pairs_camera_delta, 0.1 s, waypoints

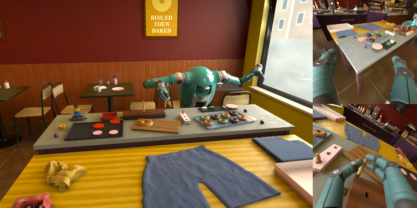R 72 -37 1638, 15 59 -79, -84 -35 -42, 5, tips 0 -13 145, 12 11 146, -12 9 146. L 944 -245 1983, -47 58 -67, -87 -17 47, 126, tips 0 75 145, 12 -74 147, -12 -74 147. Base. Camera 1514, 0 -94 -33

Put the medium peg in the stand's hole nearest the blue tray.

R: position x=-46 y=+1 z=+17 rotation rx=+0.1 ry=+2.3 rz=+0.8 grip=-5 thumb thumb_x=+0 thumb_y=+6 thumb_z=-2 index index_x=+0 index_y=-5 index_z=-2 middle middle_x=+0 middle_y=-3 middle_z=-1 | L: position x=+0 y=+0 z=+0 rotation rx=+0.1 ry=+0.0 rz=+0.0 | base forward=+0 left=+0 turn_left=+0.0
